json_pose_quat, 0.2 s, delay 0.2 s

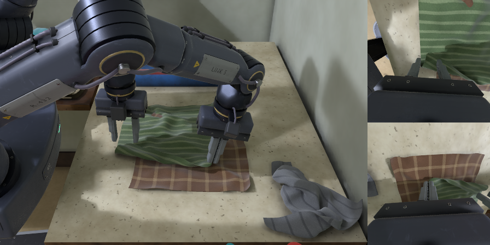R 539 -74 42, -20 2 -98, -98 8 20, 2. L 339 28 39, -1 -1 -100, 98 -20 -1, 42. Base. Camera 398 -712 611, 9 80 -59, 99 -11 0
{"right": {"position": [0.539, -0.074, 0.042], "rotation": [0.065, 0.672, -0.734, -0.076], "gripper": 0.002}, "left": {"position": [0.339, 0.028, 0.039], "rotation": [0.000, 0.774, 0.634, -0.006], "gripper": 0.042}, "base": [0.000, 0.000, 0.000]}

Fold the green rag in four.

{"right": {"gripper": 0.003}, "left": {"position": [0.339, 0.026, 0.021], "rotation": [-0.003, 0.785, 0.620, -0.003]}}
